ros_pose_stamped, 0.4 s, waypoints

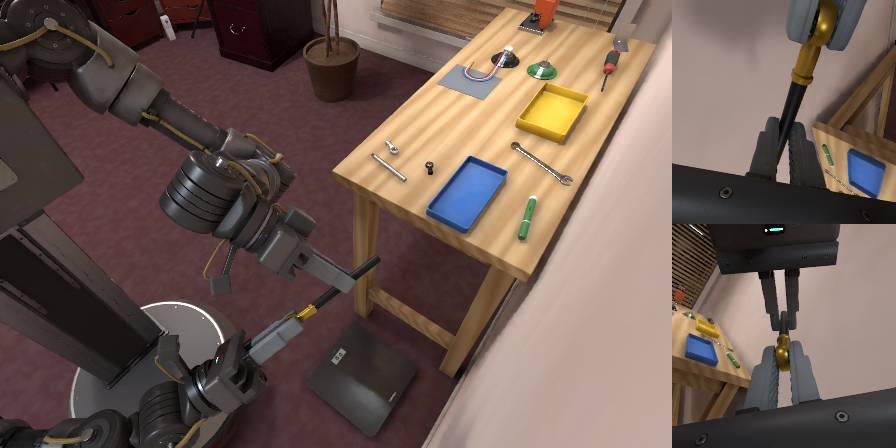R 551 205 189, 34 88 34, 57 -48 67, 12. L 576 284 225, 72 29 -62, -68 48 -56, 11. Camera 747 85 683, -40 46 -79, 79 61 -5
right_pose: {position: {x: 0.5506, y: 0.2051, z: 0.1891}, orientation: {x: -0.314, y: -0.483, z: -0.800, w: 0.168}}
right_gripper: {position: 0.0118}
left_pose: {position: {x: 0.5762, y: 0.2837, z: 0.2252}, orientation: {x: -0.504, y: 0.747, z: -0.089, w: 0.425}}
left_gripper: {position: 0.0113}

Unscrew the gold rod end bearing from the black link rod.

right_pose: {position: {x: 0.5501, y: 0.2054, z: 0.1891}, orientation: {x: -0.079, y: -0.568, z: -0.797, w: -0.188}}
right_gripper: {position: 0.0000}
left_pose: {position: {x: 0.5758, y: 0.2846, z: 0.2258}, orientation: {x: -0.505, y: 0.746, z: -0.090, w: 0.425}}
left_gripper: {position: 0.0003}
